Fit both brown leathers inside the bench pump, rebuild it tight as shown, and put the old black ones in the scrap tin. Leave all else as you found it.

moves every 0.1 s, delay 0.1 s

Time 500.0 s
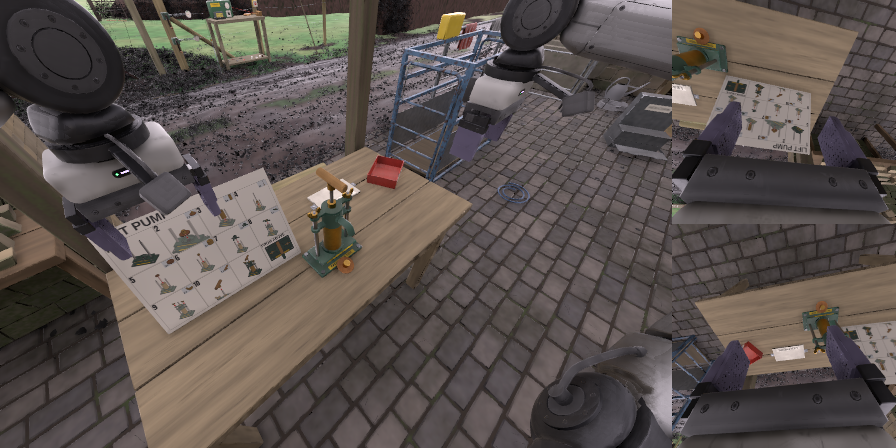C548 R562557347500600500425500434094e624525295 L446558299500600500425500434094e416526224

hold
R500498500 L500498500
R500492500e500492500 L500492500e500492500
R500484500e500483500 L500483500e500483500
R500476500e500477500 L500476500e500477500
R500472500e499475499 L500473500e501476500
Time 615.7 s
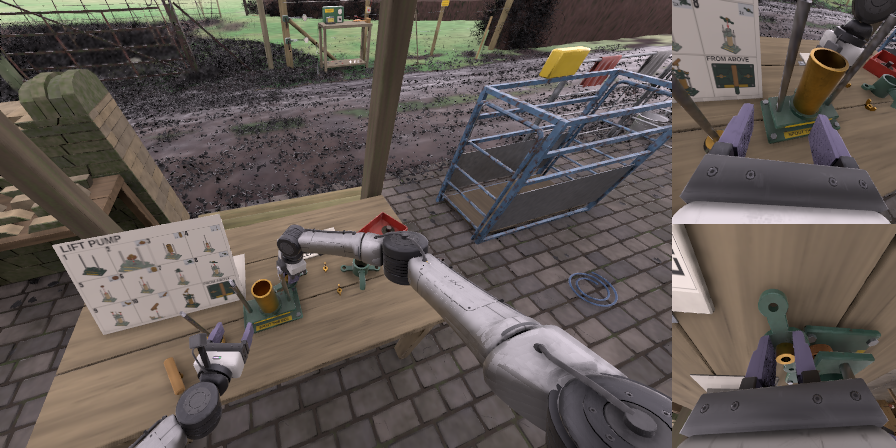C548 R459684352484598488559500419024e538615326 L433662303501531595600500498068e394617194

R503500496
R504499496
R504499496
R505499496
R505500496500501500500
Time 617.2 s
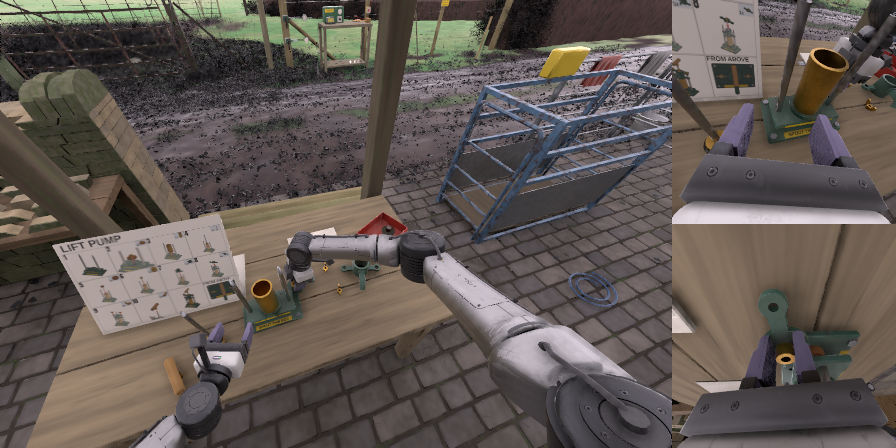C548 R466684346482598490547500412024e549617328 L433662303501531595600500498068e394617194

R504499496500504500500
R503499496500505500500
R503499496500505500500
R503499496500505500500
R503499496500505500500
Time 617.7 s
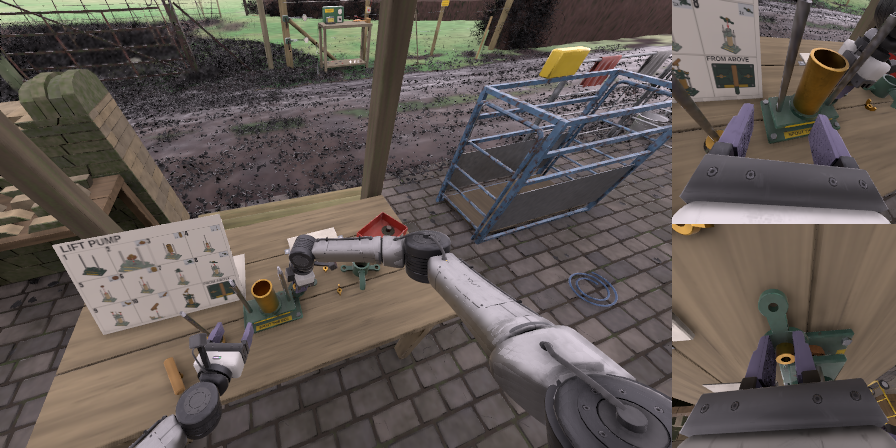C548 R468684343482598492540500408024e552617328 L433662303501531595600500498068e394617194

R503499495500505500500
R503500495500505500500e505498501
R503500495500505501500e506499501
R503499495500505501500e505499501
R503499495500505500500
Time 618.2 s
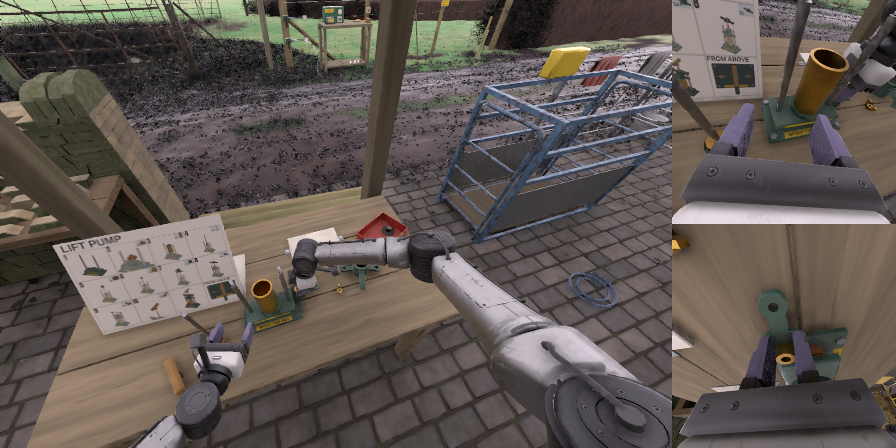C548 R469684341481598494530500405024e556617328 L433662303501531595600500498068e394617194

R502499495500505500500
R502499495500505500500
R502499495500504500500
R502499495500504500500
R502499495500505500500
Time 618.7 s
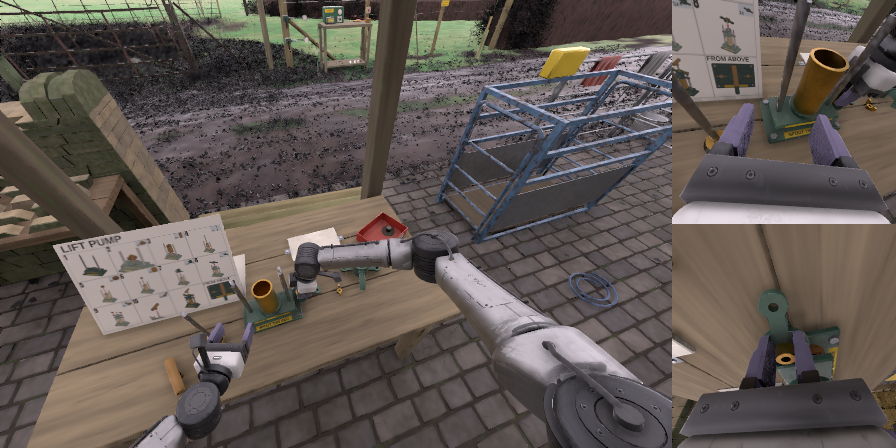C548 R470684338481598496523500403024e557618328 L433662303501531595600500498068e394617194

R502499495500505500500
R502499495500505500500
R502499495500505500500
R502499495500504500500
R502499495499504500500
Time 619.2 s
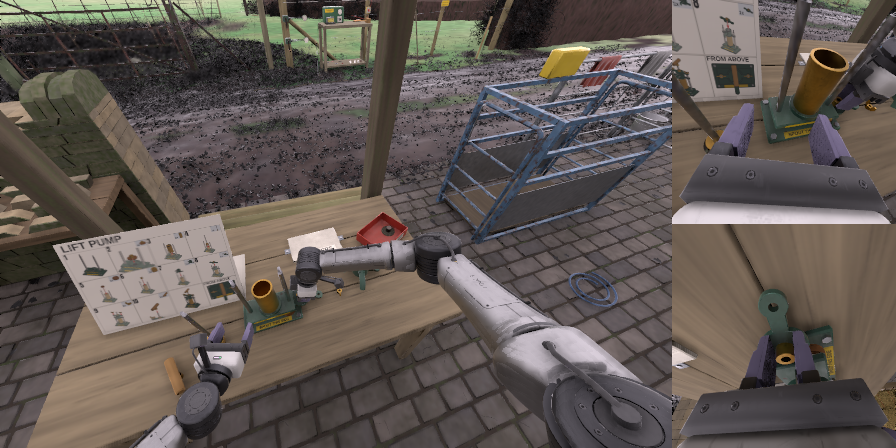C548 R471684335480598498514500401024e559618328 L433662303501531595600500498068e394617194

R502499494500505500500
R501499495500505501500
R501499494500504501500
R501499495500504500500
R501499495500505500500
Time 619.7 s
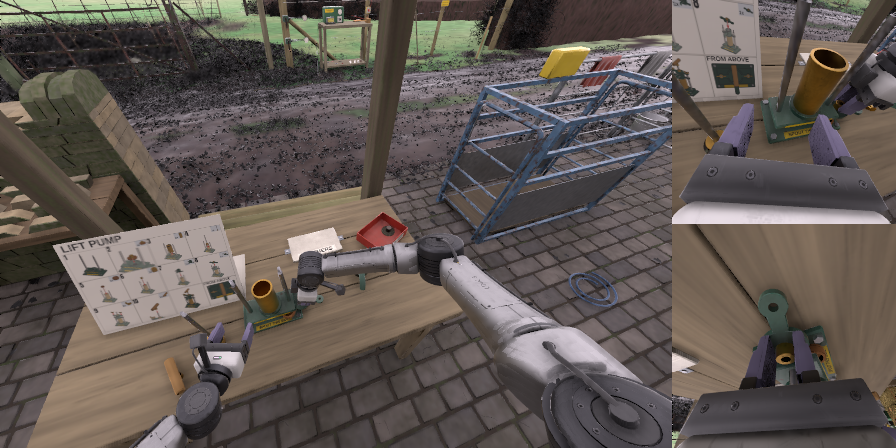C548 R472684332480598499506500400024e561619328 L433662303501531595600500498068e394617194

R501499494500505500500
R501499494500504500500
R501500495500504500500
R501500495500504500500
R502499494500503500500
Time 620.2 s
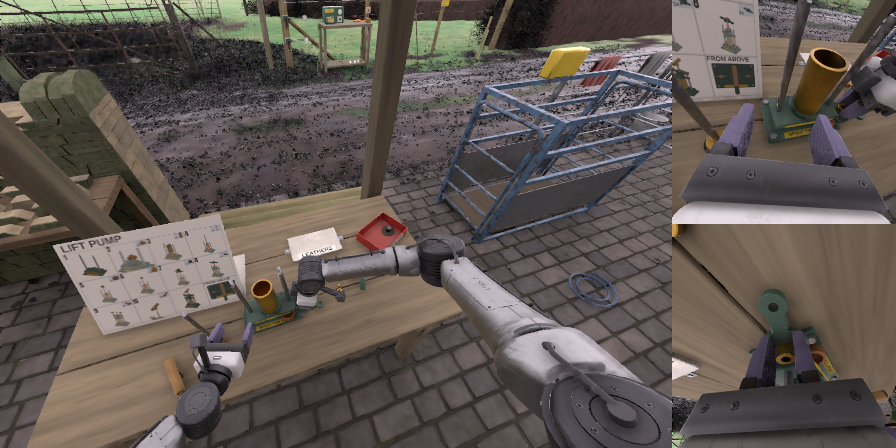C548 R473684329480598501497500400024e562620327 L433662303501531595600500498068e394617194

R502499494500503500500
R501499495500503500500
R500499495500502500500
R500499495500502500500
R501499494
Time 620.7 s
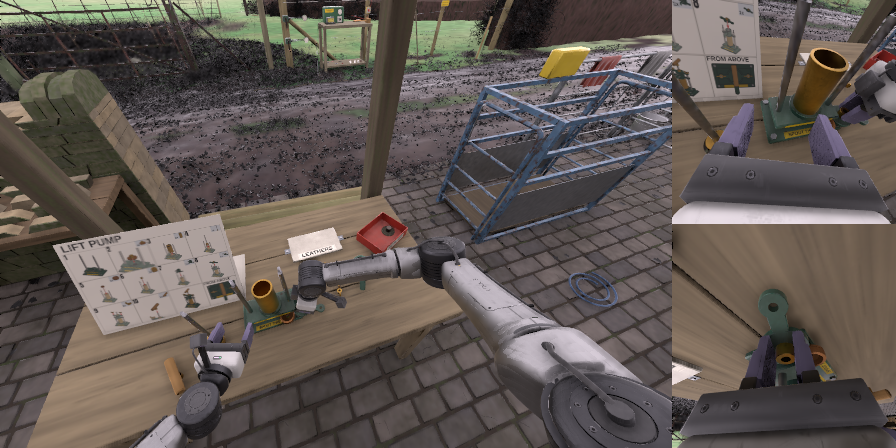C548 R473684326480598502493500400024e562621327 L433662303501531595600500498068e394617194

R502499494
R502499494
R502499495
R502499495
R502500495500499500500
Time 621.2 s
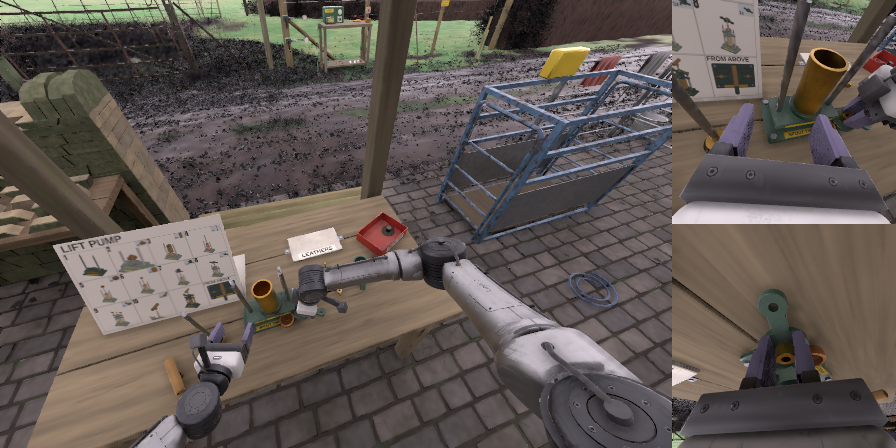C548 R474684323480598502492500400024e563621326 L433662303501531595600500498068e394617194

R502500495
R502499495500499501500
R502499495
R502499495500499500500
R502499495
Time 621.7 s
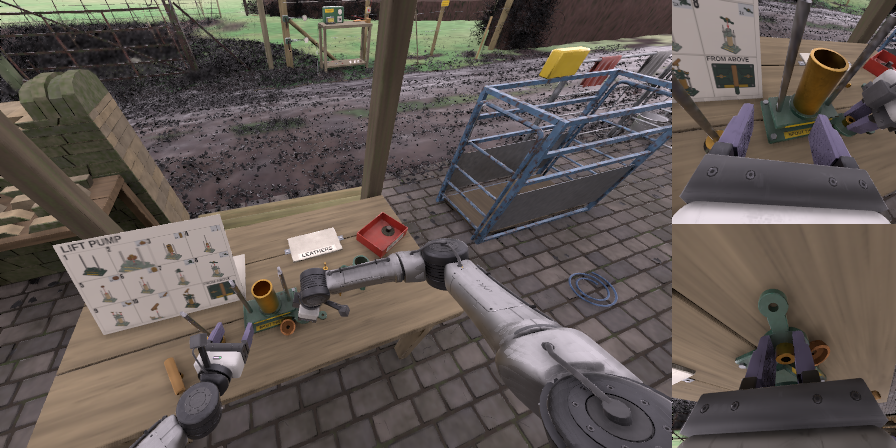C548 R475684321480598502493500400024e564622326 L433662303501531595600500498068e394617194

R501499495500499500500
R502499495500498500500
R502499495
R502499496500498500500
R502499496
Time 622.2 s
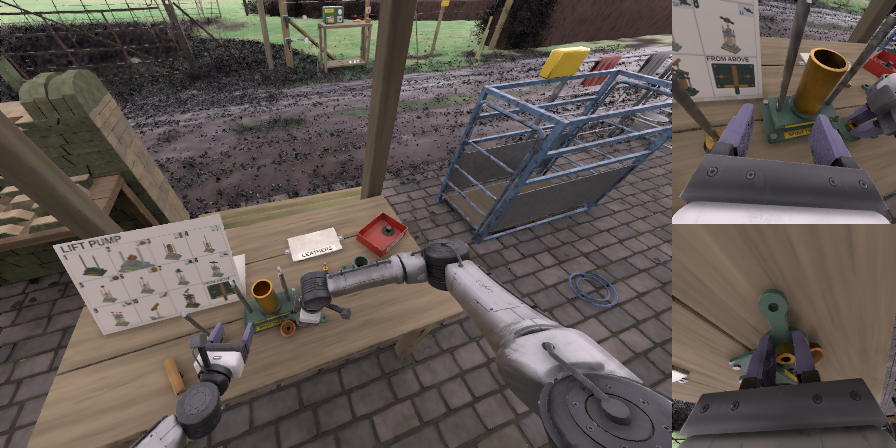C548 R476684318480598501496500400024e565622326 L433662303501531595600500498068e394617194

R502499496500498500500
R503499495
R503499496500498500500
R503500496500498501500
R502500497500498501500
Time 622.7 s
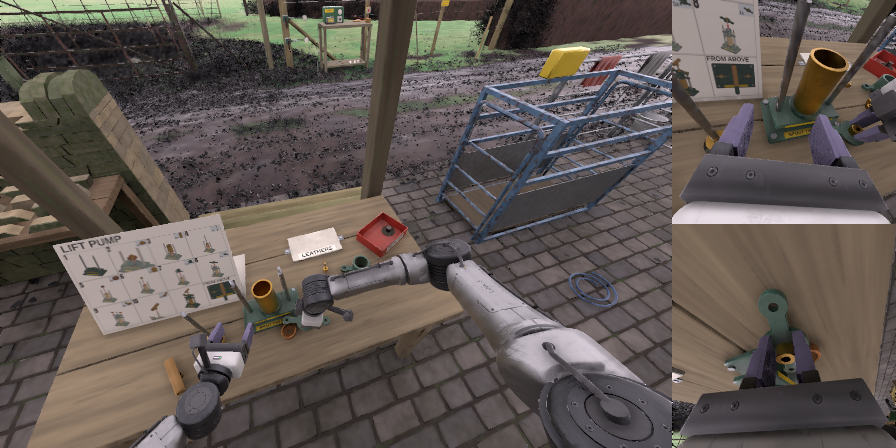C548 R478684316480598501499500400024e566622326 L433662303501531595600500498068e394617194

R501499498
hold
hold
hold
R508494500e507493504
R517488500
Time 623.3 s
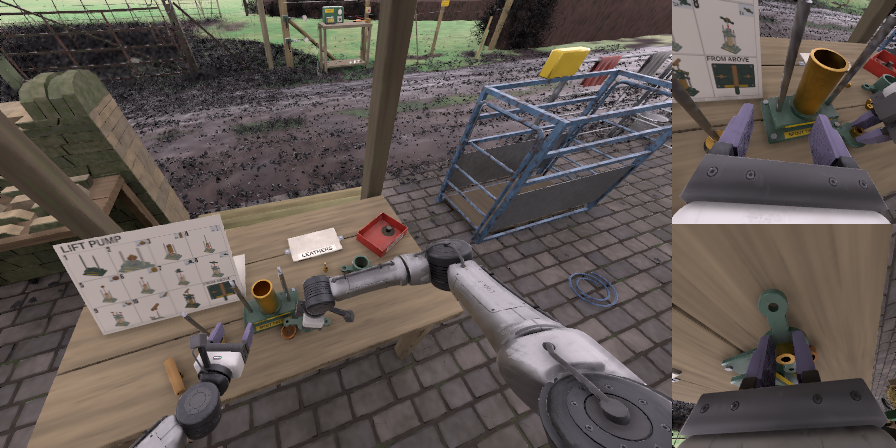C548 R478684315480598500500500400024e567622326 L433662303501531595600500498068e394617194

R525483501
R528483501
R531484501
R535488502
R540498504
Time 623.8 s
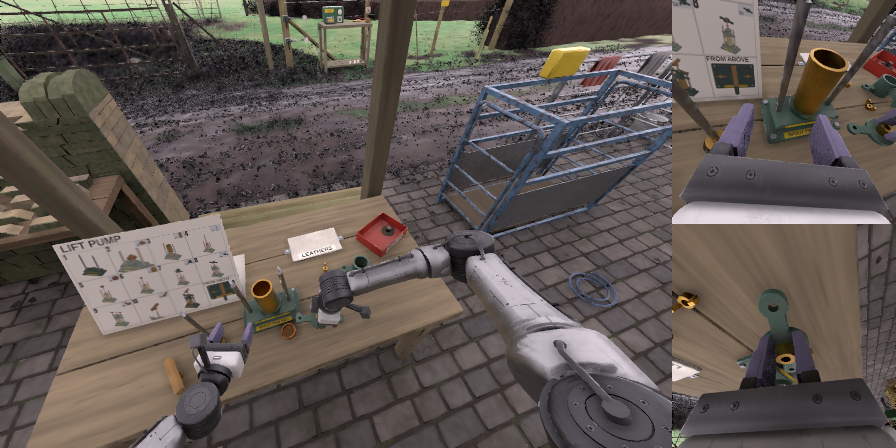C548 R490677315480598501500501400024e579616328 L433662303502531595600500498068e394617194

R542510504
R532520503
R517524501
R505522501
R500518500
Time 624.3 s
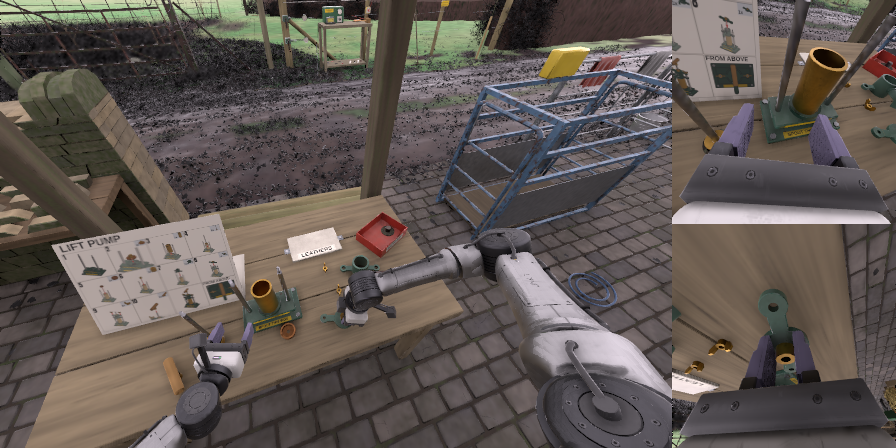C548 R507684316480598500500500400024e594613324 L433662303501531595600500498068e394617194

R500513500
R500508500
R500503501
hold
hold
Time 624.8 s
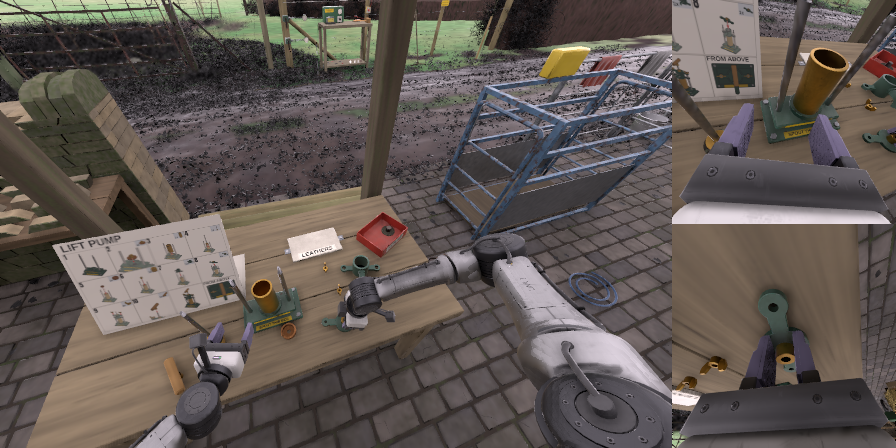C548 R507689316480598500500500400024e593615324 L433662303501531595600500498068e394617194

hold
R500500500500500499511
hold
R500500500500500500500
hold
hold
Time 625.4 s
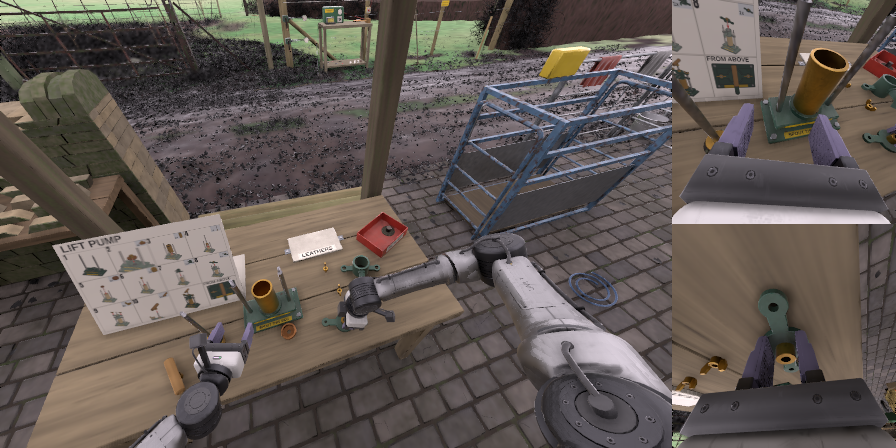C548 R507689316480598500500500400033e593615324 L433662303501531595600500498068e394617194

hold
R497496500
R492488500
R486480500
R483475500
R480472504
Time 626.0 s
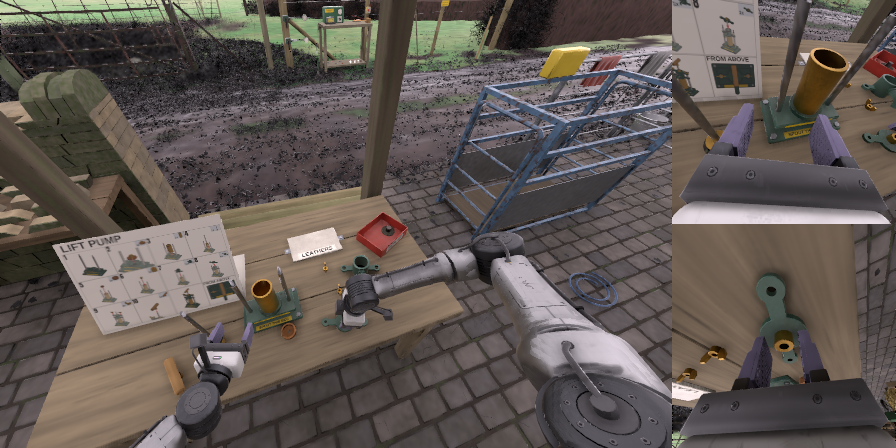C548 R505684316480598500500500400035e591614325 L433662303501531595600500498068e394617194

R477469511e483490510
R477470519
R479473524
R485480522
R490487515
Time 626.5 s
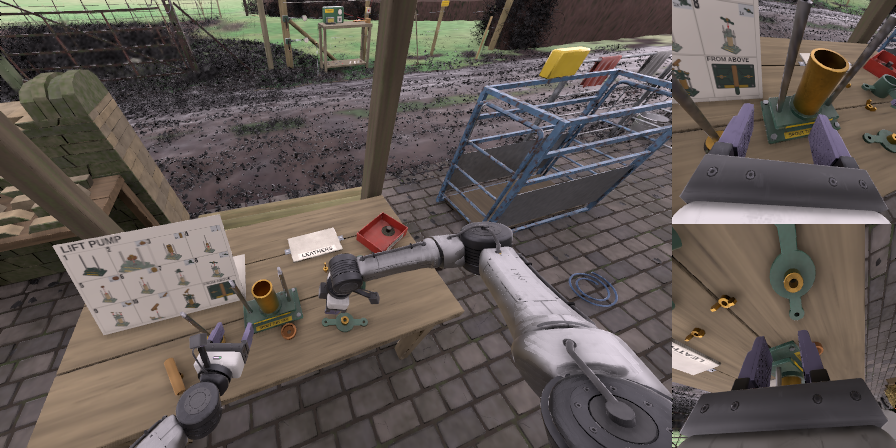C548 R494670323480598500500500400035e583610329 L433662303501531595600500499068e394617194

R495494508
hold
hold
hold
hold
hold
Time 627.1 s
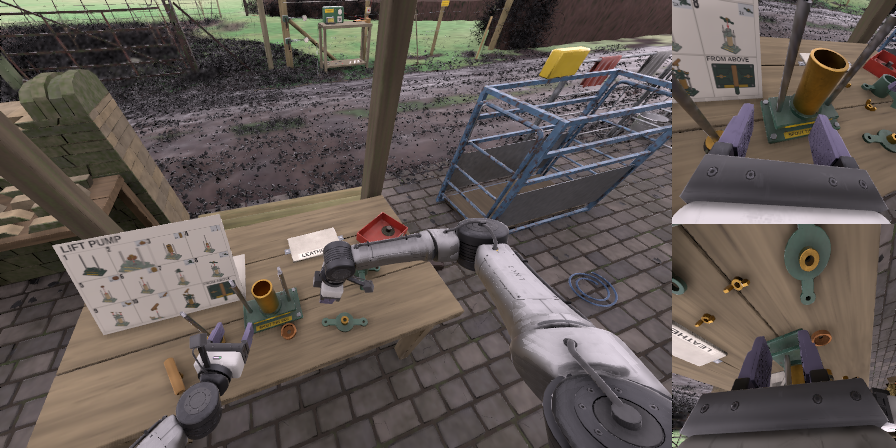C548 R491666328480598500500500400035e581609330 L433662303501531595600500498068e394617194

R500501500
hold
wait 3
L501499500500501502500
L503497500501503505500
L505495501503506509500
